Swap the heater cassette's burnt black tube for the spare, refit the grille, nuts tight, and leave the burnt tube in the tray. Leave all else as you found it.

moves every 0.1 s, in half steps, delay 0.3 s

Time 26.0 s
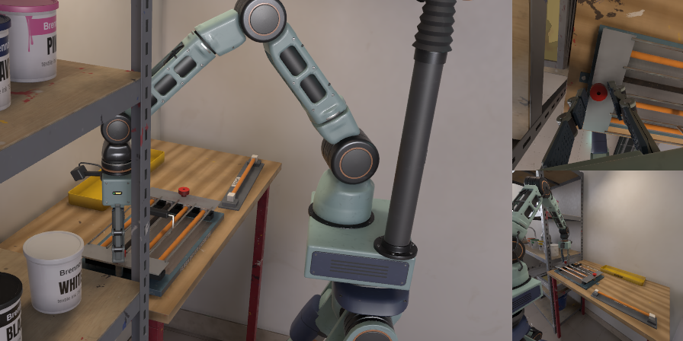C523 R440678556500600500493500600039e506553572

R501500502501610502500
R501500502501612502500
R500502500500610500500
R500502500500610500500
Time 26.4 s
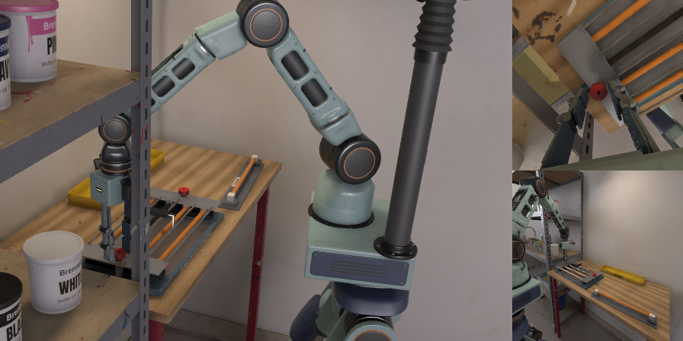C523 R439678556500600500569500572039e508554565

R500500500502610499500
R502500499502612499500
R500500500501610502500
R500500500501610502500
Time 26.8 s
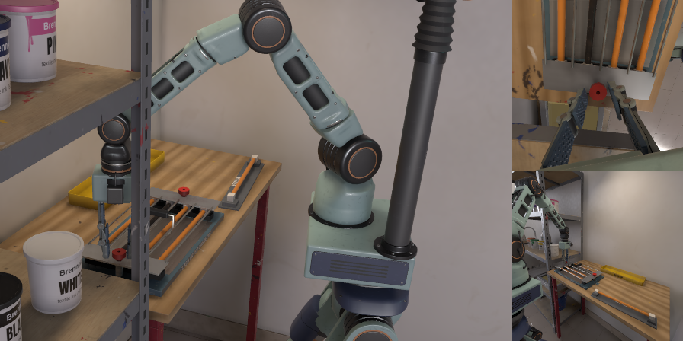C523 R439678556500600500600500497039e509554559

R500500500501612502500
R500502500500604500461
R500500500500572500500
hold
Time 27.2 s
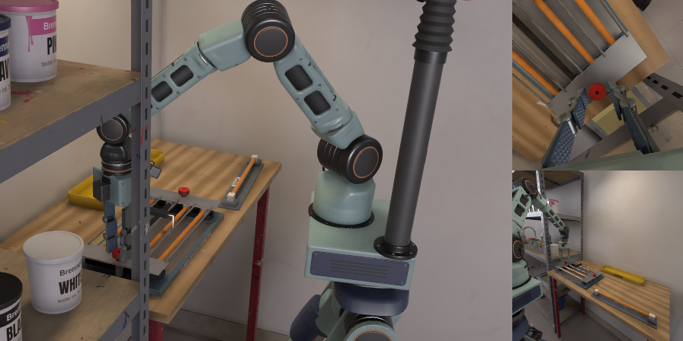C523 R440678556500600500565500424039e510556551

R500500500502464499500
R502500499500414500500
R502500499499392498500
R500500500499386498500
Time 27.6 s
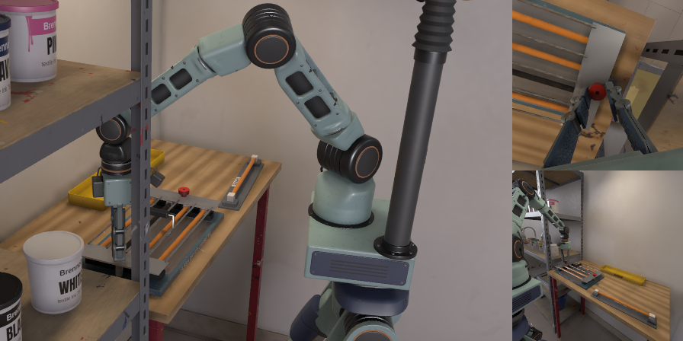C523 R439678556500600500531500405029e511558547

R500500500499388498500
R500500500497390499500
R500500500499390498500
R500500500499388498500
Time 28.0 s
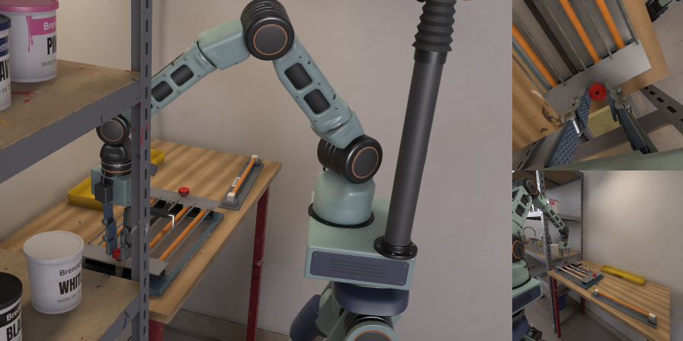C523 R440678556500600501590501456028e510556553

R499500498499390498500
R499500498499388498500
R497500499499390498500
R497500499499388498500
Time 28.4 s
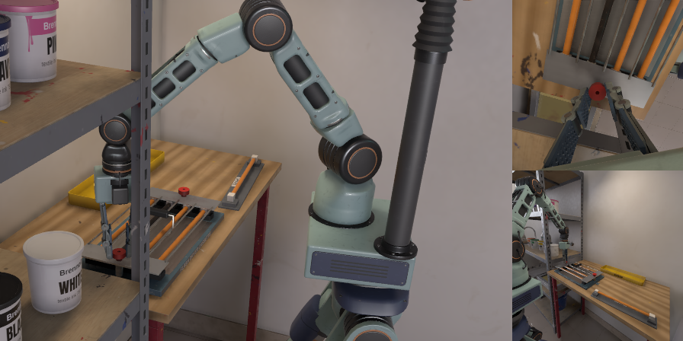C523 R440678556499600500593501537028e509554560

R497500499499388498500
R496500498500388500500
R498500497500388500500
R498500497498390501500
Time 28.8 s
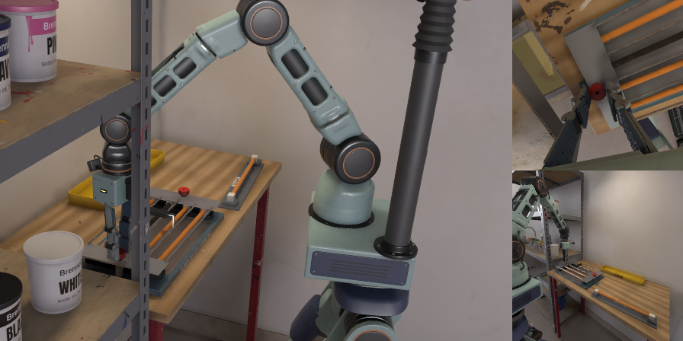C523 R440678556500600500535500594028e507553567

R498498497498388501500
R498498497500390500500
R497498495499388498500
R497498495497388499500
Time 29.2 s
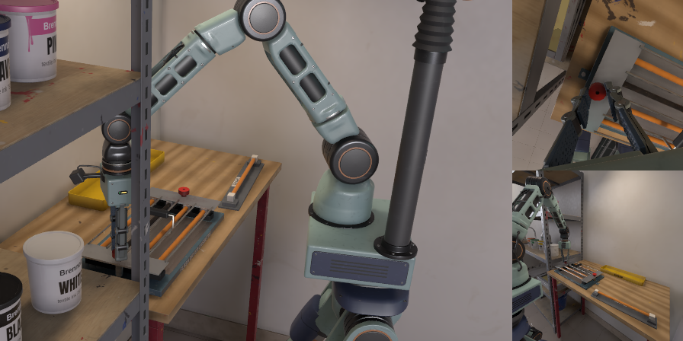C523 R440678557500600500454500589028e506553574

R497498495497390499500
R497498495497388499500
R497498495497388499500
R497498495497390499500
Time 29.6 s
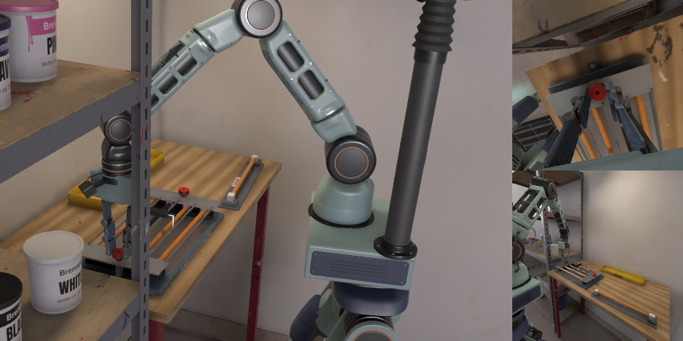C523 R440678557500600501403500526028e505554580

R499498494500390500500
R499498494500388500500
R499498494497390499500
R497498495499396498500
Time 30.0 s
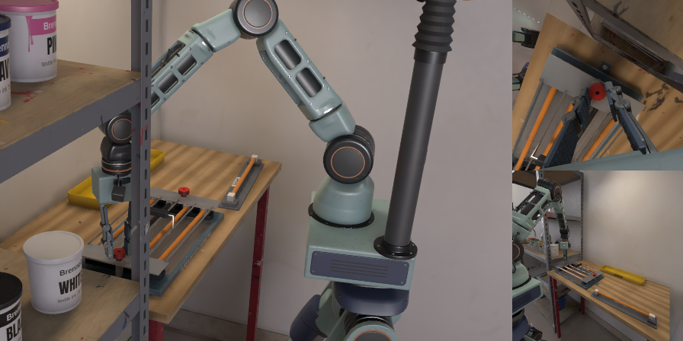C523 R440678557500600501417500445028e503556588

R499498494500436500500
R500498496498476501500
hold
hold
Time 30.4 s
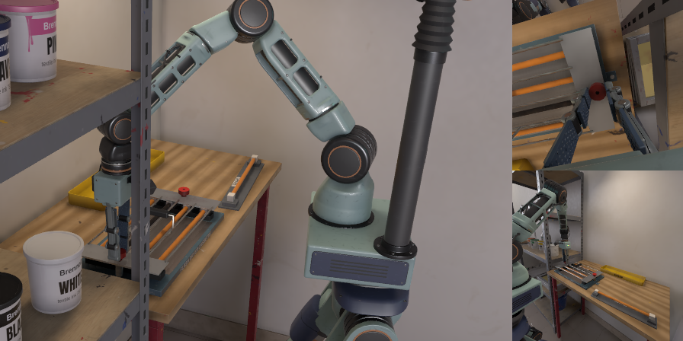C523 R440678557500600501478501402028e501559595

R498498497498494501510
R498498497498496501500
R500498496500536500500
R502500499499578498500
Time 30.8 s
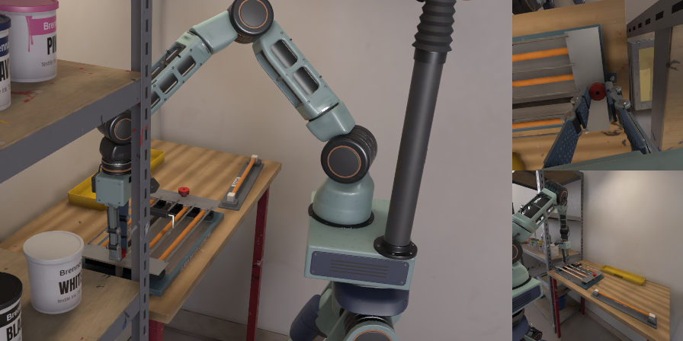C523 R440678557500600501484501401028e501559596

R500500500500598500500
R500502500500602500500
R502500499500602500500
R500500500500602500500
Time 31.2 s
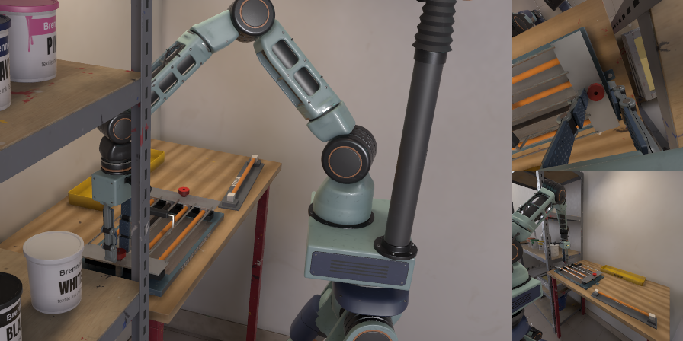C523 R440678556500600500450500413038e502558593

R500500500500602500500
R500502500500602500500
R501500502502602499500
R500500500502602499500
